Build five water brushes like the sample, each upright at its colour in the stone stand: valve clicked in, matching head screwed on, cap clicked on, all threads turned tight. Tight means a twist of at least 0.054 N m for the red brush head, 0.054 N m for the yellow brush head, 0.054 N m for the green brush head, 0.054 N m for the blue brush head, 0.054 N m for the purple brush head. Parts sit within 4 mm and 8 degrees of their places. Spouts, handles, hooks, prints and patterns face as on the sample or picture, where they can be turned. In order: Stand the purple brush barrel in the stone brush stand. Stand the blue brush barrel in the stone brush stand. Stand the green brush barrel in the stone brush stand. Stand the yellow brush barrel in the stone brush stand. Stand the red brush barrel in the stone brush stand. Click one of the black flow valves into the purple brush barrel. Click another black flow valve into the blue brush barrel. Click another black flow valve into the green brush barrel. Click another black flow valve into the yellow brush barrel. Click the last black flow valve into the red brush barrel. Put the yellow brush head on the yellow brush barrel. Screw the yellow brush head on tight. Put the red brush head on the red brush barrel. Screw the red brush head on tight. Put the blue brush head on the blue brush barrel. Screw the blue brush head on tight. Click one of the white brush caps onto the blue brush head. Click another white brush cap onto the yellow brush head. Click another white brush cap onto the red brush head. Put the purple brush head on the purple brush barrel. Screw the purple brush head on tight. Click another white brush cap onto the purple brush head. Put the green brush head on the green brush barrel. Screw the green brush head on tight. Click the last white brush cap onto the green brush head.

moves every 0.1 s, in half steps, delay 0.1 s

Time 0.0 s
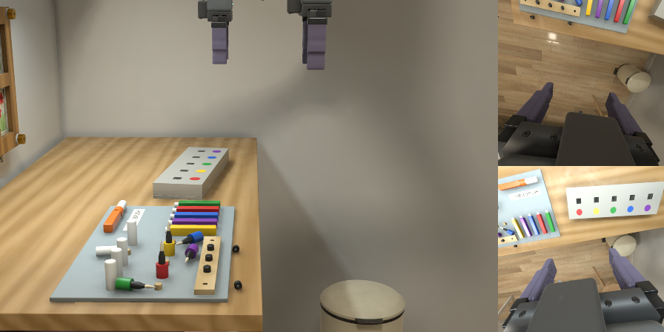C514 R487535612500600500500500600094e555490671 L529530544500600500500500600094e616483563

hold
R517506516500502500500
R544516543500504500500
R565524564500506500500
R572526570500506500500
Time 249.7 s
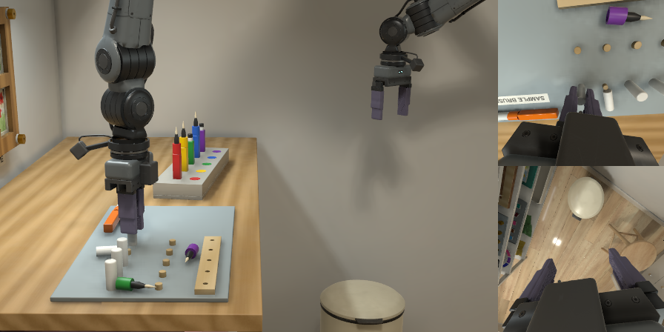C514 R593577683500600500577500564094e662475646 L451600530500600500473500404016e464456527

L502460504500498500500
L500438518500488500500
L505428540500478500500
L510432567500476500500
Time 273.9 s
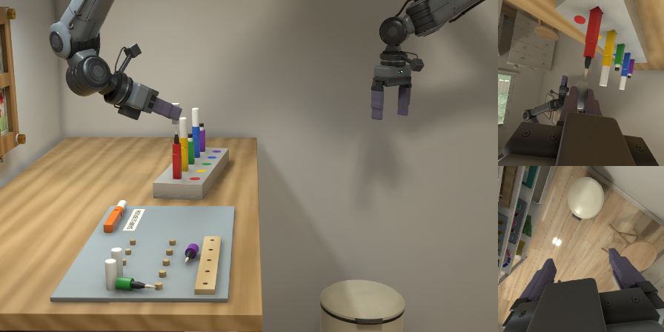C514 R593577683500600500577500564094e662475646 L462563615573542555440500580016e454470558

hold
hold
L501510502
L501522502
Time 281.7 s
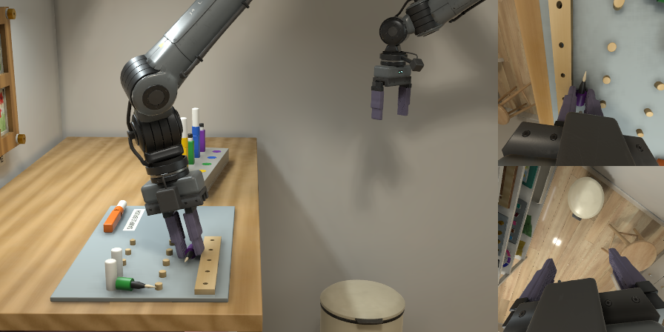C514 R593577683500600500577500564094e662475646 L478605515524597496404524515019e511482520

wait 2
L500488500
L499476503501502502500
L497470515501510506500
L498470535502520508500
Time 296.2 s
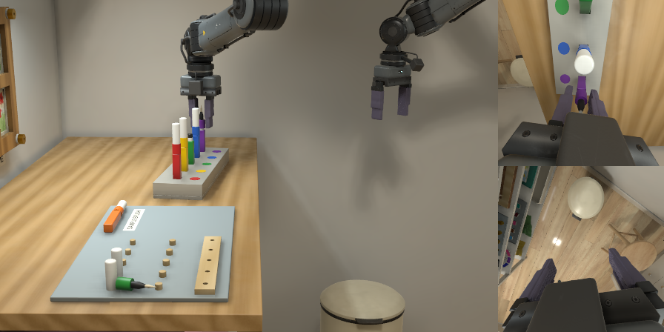C514 R593577683500600500577500564094e662475646 L471584682501600500402501519030e508506603

L500500500499452503500
hold
hold
L498498501500502500483
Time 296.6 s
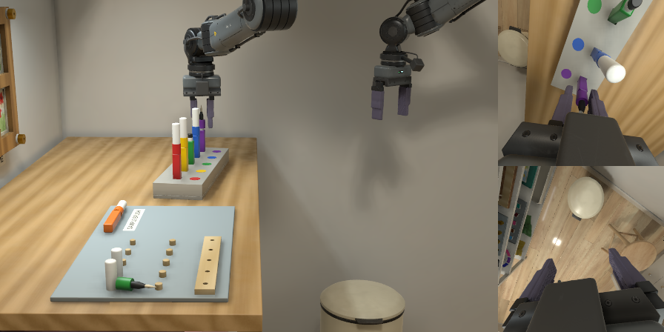C514 R593577683500600500577500564094e662475646 L471584682500600500401500489030e512506604

hold
L498500501
hold
hold
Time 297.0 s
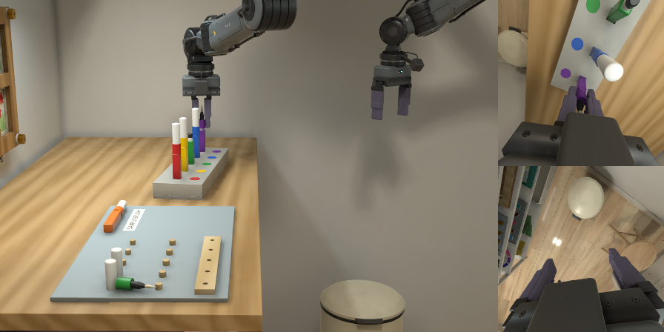C514 R593577683500600500577500564094e662475646 L471584682500600500401500489019e512506605

hold
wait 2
L502502499500546500500
L502502499500592500500
L500502500500606500500
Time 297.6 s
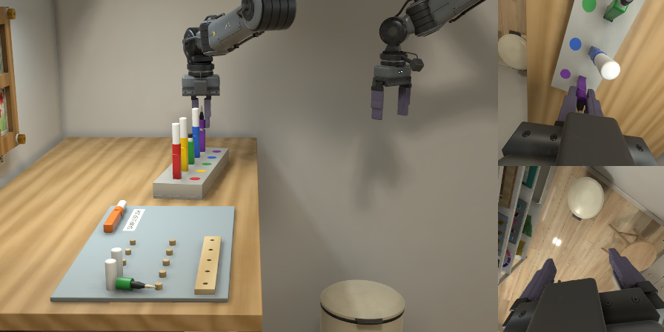C514 R593577683500600500577500564094e662475646 L471584682500600500400500503019e511506604

L500502500500608500500
L502502499499608498500
L502502499499608498500e466492499
L502502499499608498500
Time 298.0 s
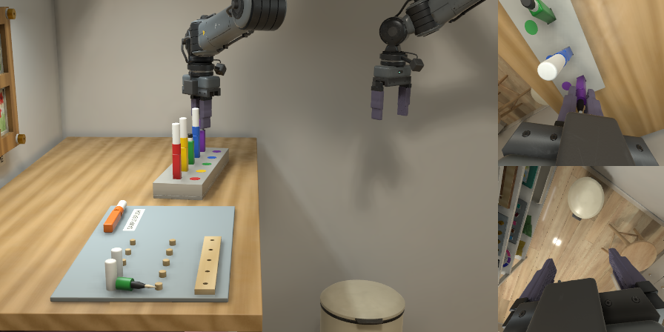C514 R593577683500600500577500564094e662475646 L471584682500600500434500576019e506505602

L502502499501606497500
L502502499499606498500
L502502499499608498500e453482513
L502502499499608498500
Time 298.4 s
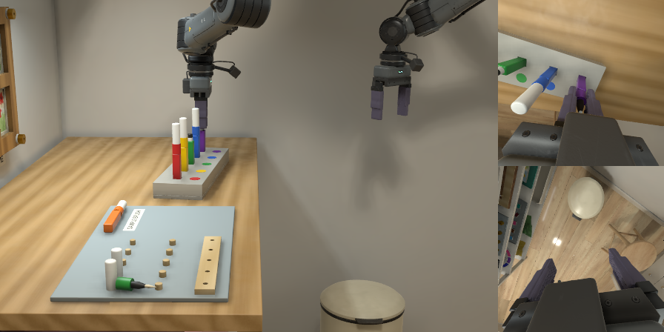C514 R593577683500600500577500564094e662475646 L471584682499600500511500599019e498503603

L502502499499606498500
L502500499499606498500
L500500500499606498500
L500502500499608498500
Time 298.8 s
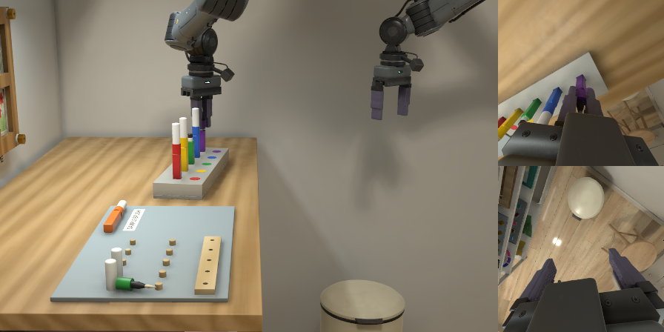C514 R593577683500600500577500564094e662475646 L471584682500600500581500559019e487499606

L500502500500608500500
L502500499500606500500
L502500499500606500500
L500502500500608500500
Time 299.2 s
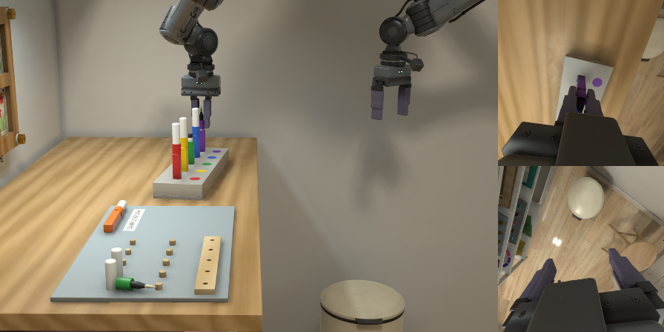C514 R593577683500600500577500564094e662475646 L471584682499600500598501481019e479493609

L500500500499608498500
L500500500499606498500
L502502499500606500500
L502500499500608500500
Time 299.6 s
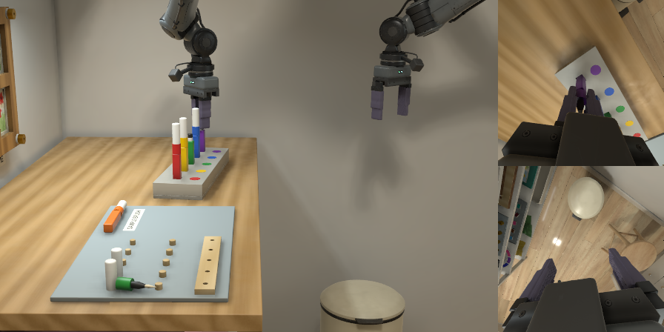C514 R593577683500600500577500564094e662475646 L471584682500600500553500415019e472487612

L502500499500608500500
L502500499497608499500
L500500500497608499500
L500500500499608498500
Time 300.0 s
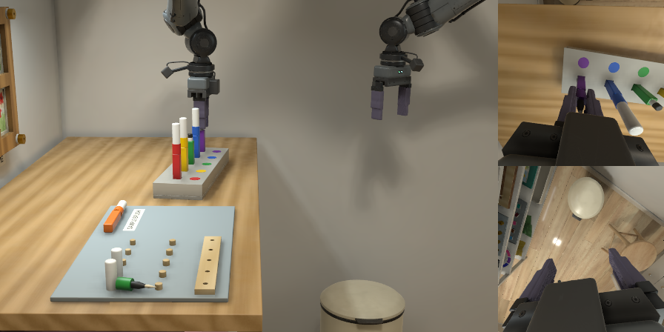C514 R593577683500600500577500564094e662475646 L471584682499600501473500404019e468481615

L502500499500608500500
L502500499500608500500
L502500499500608500500
L500500500500608500500
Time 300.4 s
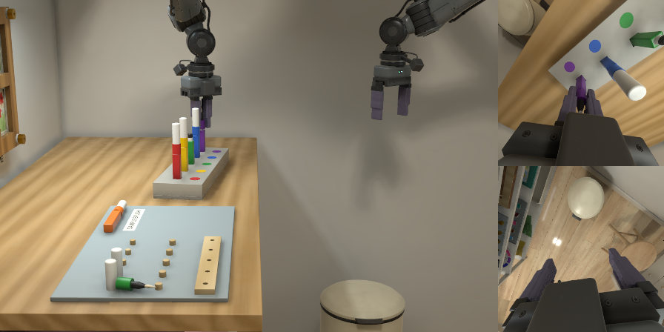C514 R593577683500600500577500564094e662475646 L471584682500600501411500454019e464475619

L500500500497600499510
L500500500497562499509
hold
L501500497500502500500
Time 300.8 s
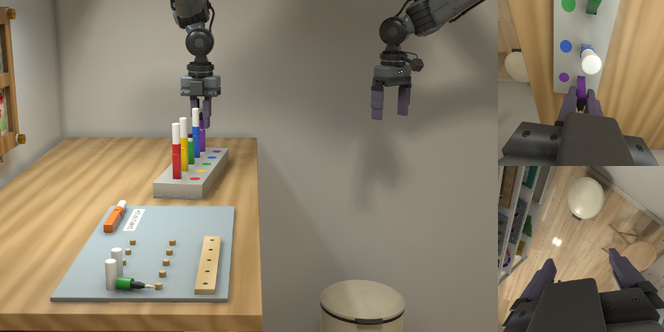C514 R593577683500600500577500564094e662475646 L471584682500600500402500520019e463470623

hold
hold
hold
hold
L501500502500456500500
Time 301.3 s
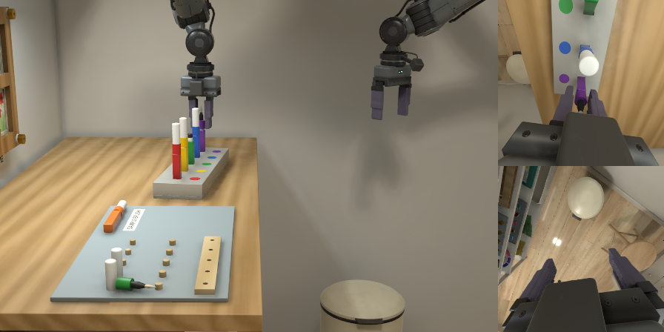C514 R593577683500600500577500564094e662475646 L471584682500600500402500521028e463470623

L501500502500412500500
L501502497500398500500
L499500498500398500500
L497500499500398500500
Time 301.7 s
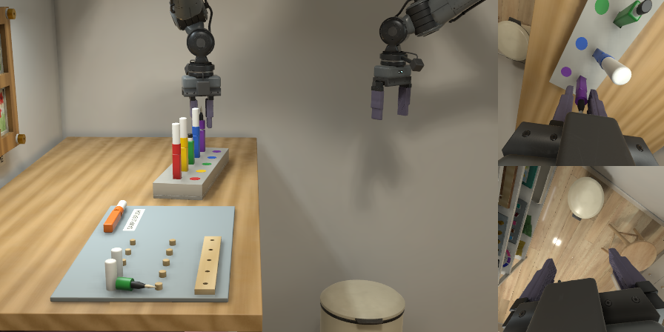C514 R593577683500600500577500564094e662475646 L471584682500600500405500469028e464474620

L498500501501398502500
L500502500501398502500
L503500501500398500500
L500500500500396500500
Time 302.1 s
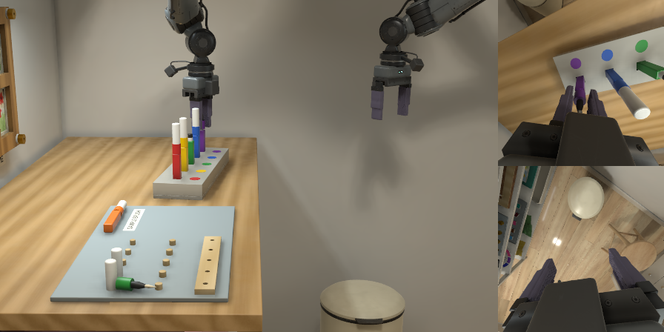C514 R593577683500600500577500564094e662475646 L471584682500600501446500416028e467480616

L500500500500396500500
L502500499500398500500
L501500502500398500500
L501500502500398500500
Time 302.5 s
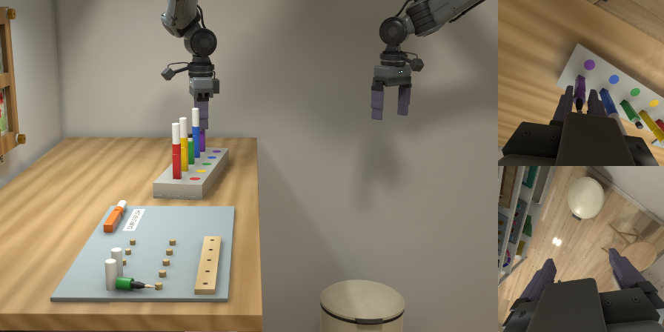C514 R593577683500600500577500564094e662475646 L471584682500600500522500402028e471485613

L500500500500398500500
L499502498500396500500
L500502500500396500500
L500500500500398500500
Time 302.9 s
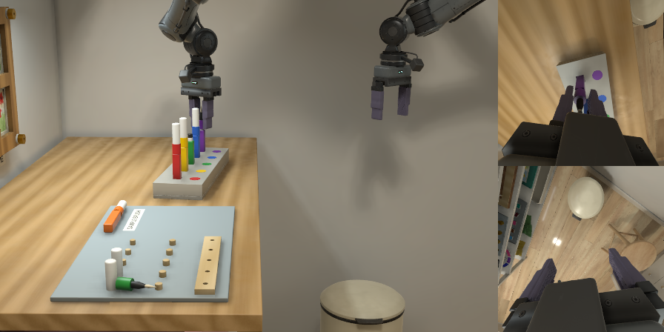C514 R593577683500600500577500564094e662475646 L471584682500600500589500455028e476491610

L500500500500398500500
L500500500498398501500e530522489
L501500502498398501500
L501500502501398502500
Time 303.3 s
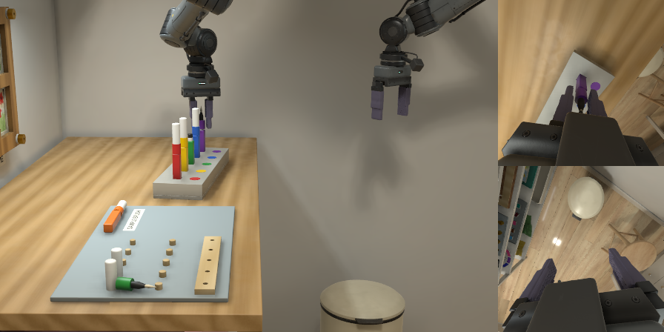C514 R593577683500600500577500564094e662475646 L471584682500600500595500531028e483496607

L502500499501398502500
L502500499500398500500
L500500500500398500500
L500500500501398502500
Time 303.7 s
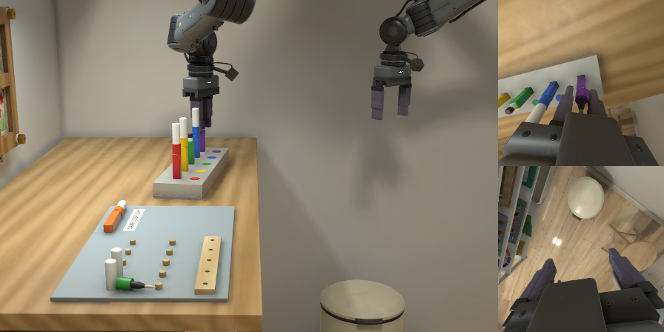C514 R593577683500600500577500564094e662475646 L471584682501600500545500589028e493501605

L500500500501398502500
L500500500500398500500
L499500503500398500500e529506499
L501500502499398503500
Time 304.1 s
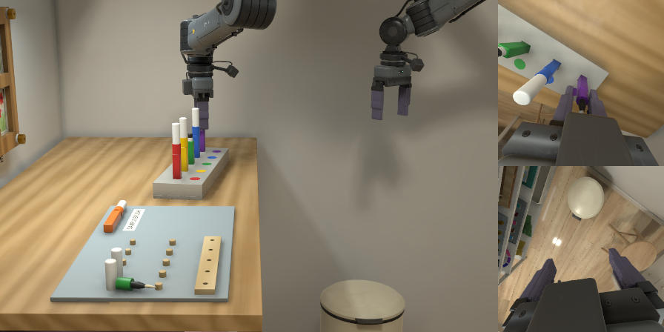C514 R593577683500600500577500564094e662475646 L471584682501600500468500595028e503505603

L498500501499400503500
L502500499500400500500
L500500500500398500484
L500500500498398501500
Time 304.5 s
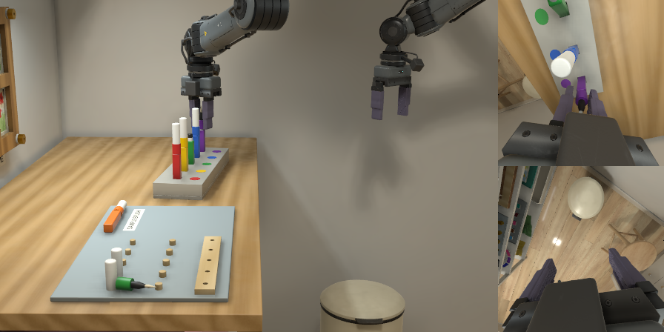C514 R593577683500600500577500564094e662475646 L471584682501600500410501545028e509506603

L498500501499406503500
L500500500501442502500
L502500499500480500500
hold
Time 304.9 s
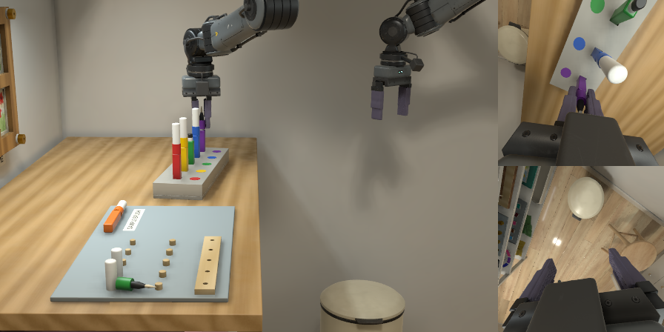C514 R593577683500600500577500564094e662475646 L471584682500600501402500482019e513506605

hold
L500500500500500500504
L500500500500500500500
hold
hold
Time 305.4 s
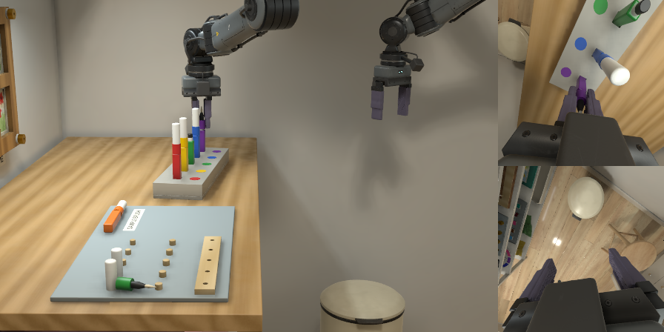C514 R593577683500600500577500564094e662475646 L471584682500600500402500480019e513506606

L500500500500544500500
L500500500500588500500
L500502500499602498500
L500502500499602498500
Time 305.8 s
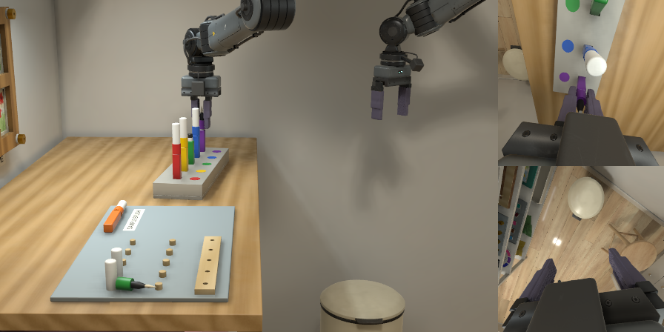C514 R593577683500600500577500564094e662475646 L471584682500600500403499523019e511506604

L502500499499602498500
L502500499501602497500
L502502499501602497500e467494497
L502502499500602500500
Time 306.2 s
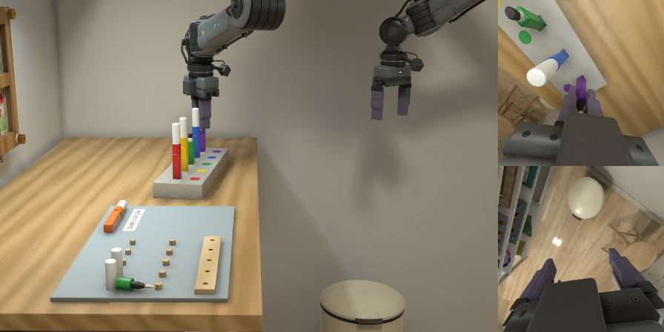C514 R593577683500600500577500564094e662475646 L471584682500600500447500585019e507505603

L502500499499602498500
L502500499499602498500
L502502499499602498500
L500500500499602498500
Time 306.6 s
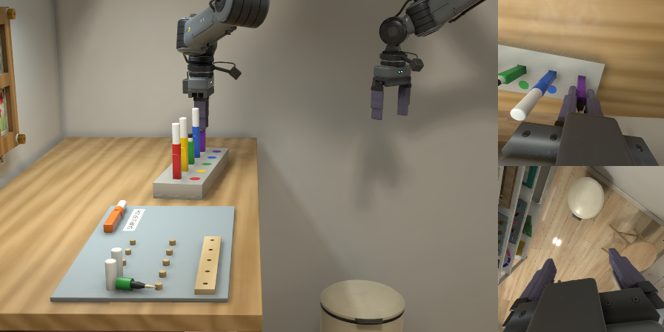C514 R593577683500600500577500564094e662475646 L471584682499600500523500597019e498504603

L500500500499602498500
L500500500499602498500e452476516
L502500499499602498500
L502500499499602498500
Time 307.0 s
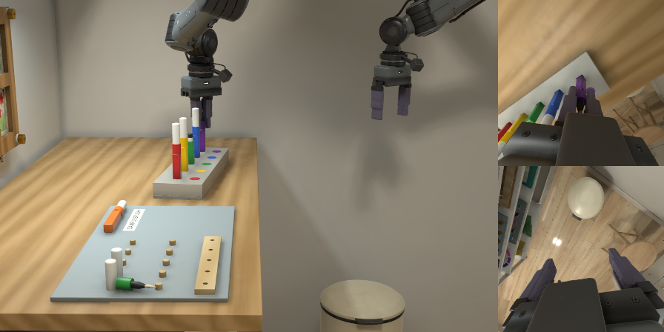C514 R593577683500600500577500564094e662475646 L471584682500600500580500560019e489499605

L502502499499602498500
L500500500500602500500
L500500500500602500500
L500500500499602498500
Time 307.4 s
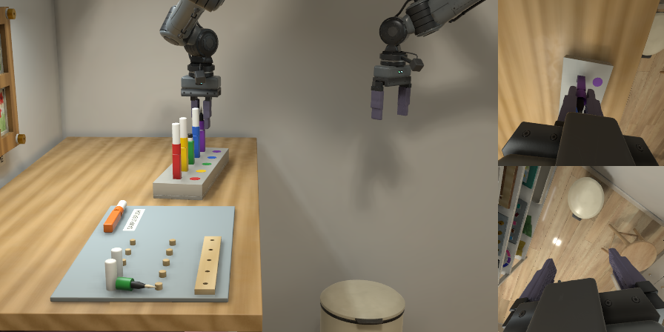C514 R593577683500600500577500564094e662475646 L471584682499600500597501476019e480494608

L500500500499602498500
L502500499500602500500
L502500499500602500500
L502500499500602500500
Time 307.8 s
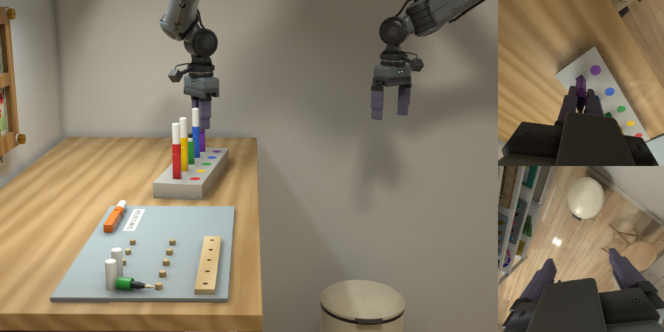C514 R593577683500600500577500564094e662475646 L471584682499600501552501414019e474488611

L500500500497602499500
L500500500497602499500
L502500499500602500500
L501500497500602500500
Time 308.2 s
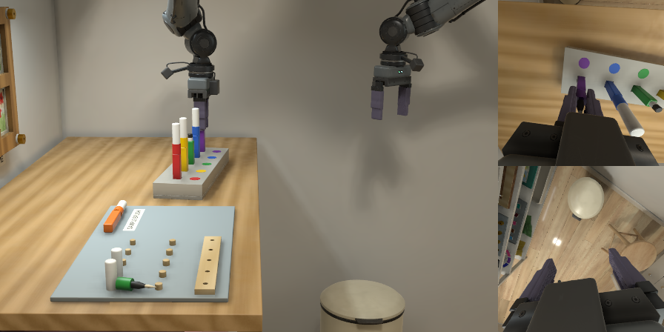C514 R593577683500600500577500564094e662475646 L471584682500600500476500403019e469483615

L501500497499604498500
L500500500497604499500
L500500500498602501500
L502500499500602500500
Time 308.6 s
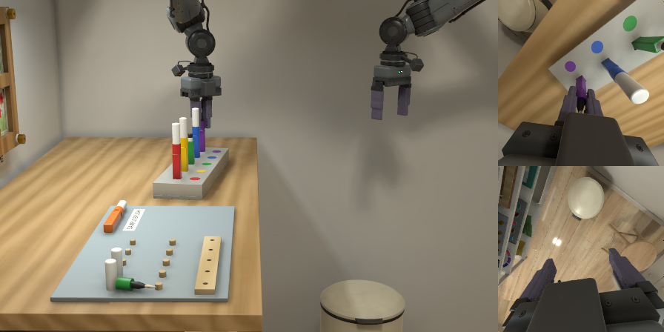C514 R593577683500600500577500564094e662475646 L471584682500600500414500449019e465477618

L499500498500602500500
L500500500500596500510
L500500500499560498500
hold
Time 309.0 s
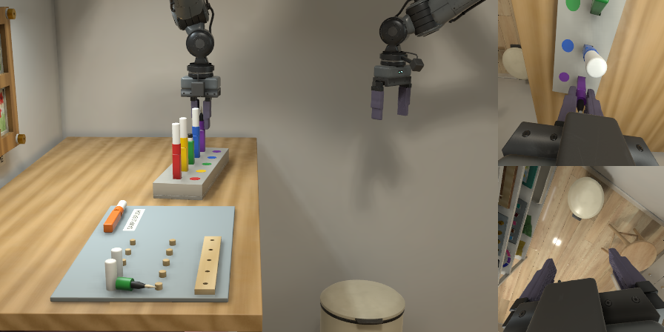C514 R593577683500600500577500564094e662475646 L471584682500600501402500518019e463472622

L502500499498502501500
hold
hold
hold
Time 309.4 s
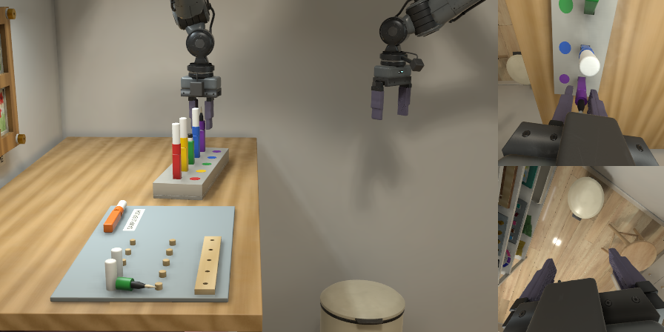C514 R593577683500600500577500564094e662475646 L471584682500600500402500521029e463471623

hold
L500500500500456500500
L500500500500412500500
L499502498500398500500
L500500500500398500500
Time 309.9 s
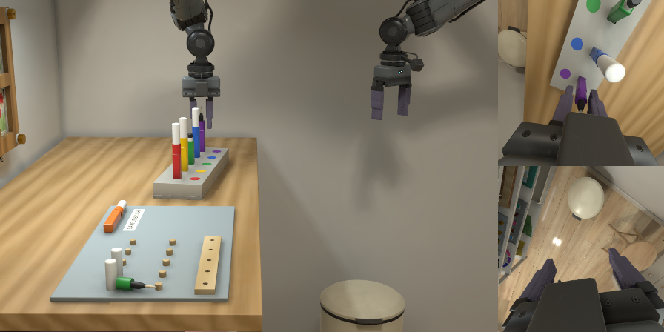C514 R593577683500600500577500564094e662475646 L471584682500600500402500479029e464474621

L500500500501396502500
L500500500501396502500
L500500500500398500500
L498500501500398500500
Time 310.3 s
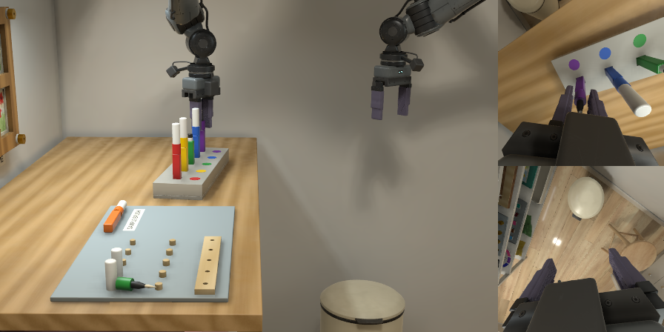C514 R593577683500600500577500564094e662475646 L471584682500600500446500416029e466479617

L500500500500398500500
L502502499500398500500
L500502500500398500500
L500500500500396500500
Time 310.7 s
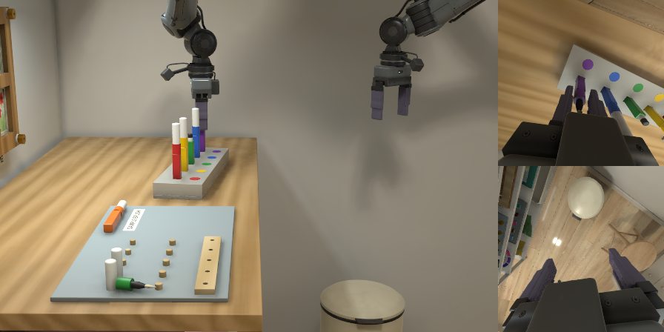C514 R593577683500600500577500564094e662475646 L471585682500600500521500402029e470485613

L500500500500396500500
L500500500500398500500
L500500500498398501500
L500500500498398501500
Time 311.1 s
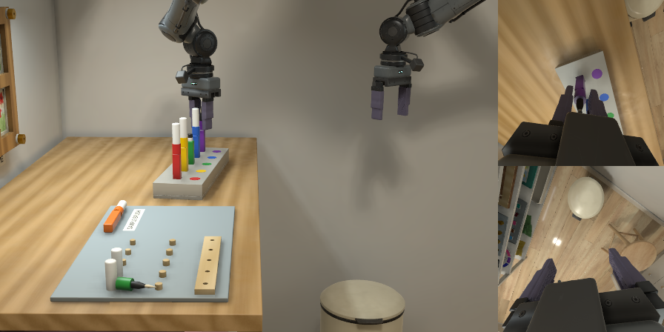C514 R593577683500600500577500564094e662475646 L471584682500600500579500438029e475490610

L501500502501398502500
L500500500501398502500
L500500500500398500500
L501500502500398500500
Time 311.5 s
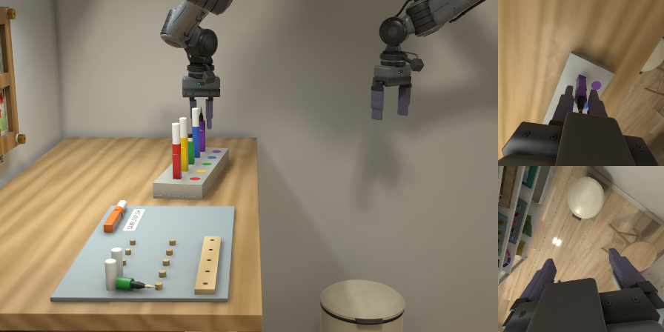C514 R593577683500600500577500564094e662475646 L471584682500600500598500522029e483496607

L500502500500398500500
L502500499501398502500
L500500500499398503500
L501500502500398500500
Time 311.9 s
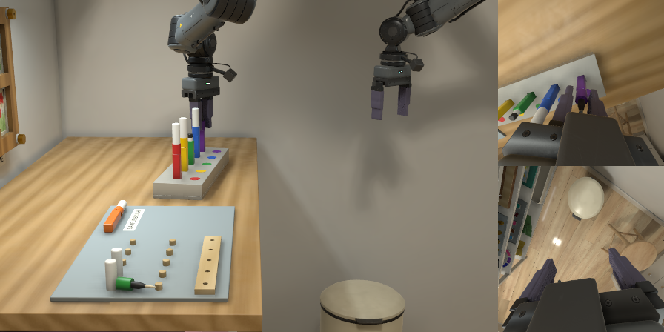C514 R593577683500600500577500564094e662475646 L471584682500600500561500579029e492501605

L501500502500398500500e536512491
L502500499501398502500
L500500500501398502500
L500500500500400500500
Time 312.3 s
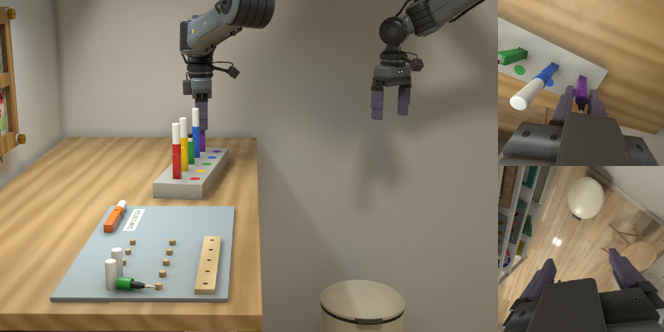C514 R593577683500600500577500564094e662475646 L471584682500600500487500599029e501504603

L498500501498400501500
L501500502499398503500
L500500500501398502500
L500500500500398500484
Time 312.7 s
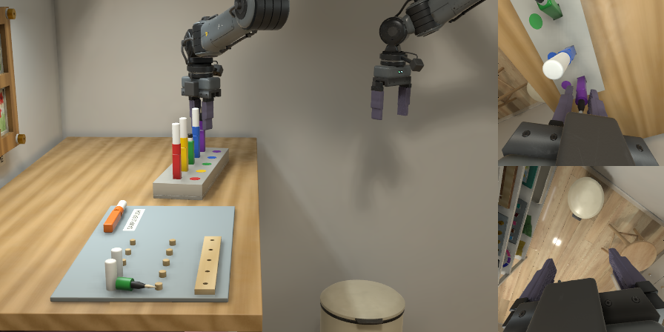C514 R593577683500600500577500564094e662475646 L471584682501600500421500561029e508505603

L498500501498398501500e516500510
L501500502499406503500
L499500498499442503500
L502500499500480500500
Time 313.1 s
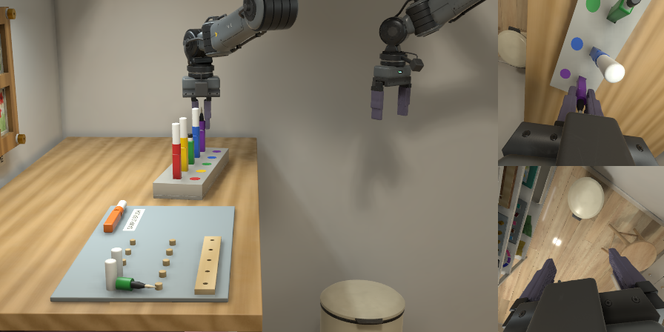C514 R593577683500600500577500564094e662475646 L471584682500600500401500484019e513506606

hold
hold
hold
hold
L500500500500544500500
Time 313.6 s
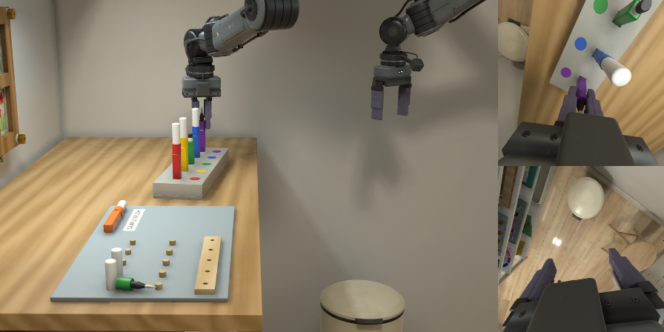C514 R593577683500600500577500564094e662475646 L471584682500600500402500480019e513506606

L500500500500588500500
L499500498499602498500
L500500500499602498500
L500500500499602498500e471496492
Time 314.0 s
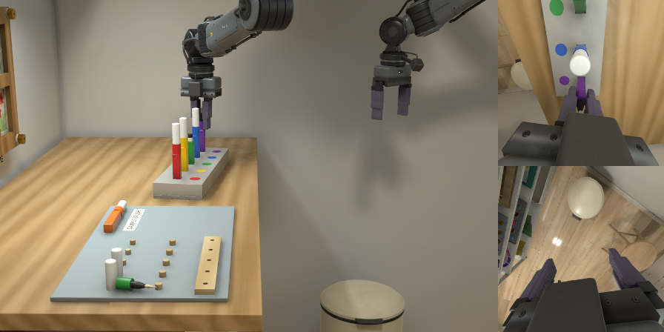C514 R593577683500600500577500564094e662475646 L471584682500600500409500541019e510506604

L502500499499602498500
L502500499501602497500
L502500499499602498500
L502500499499602498500e462488504
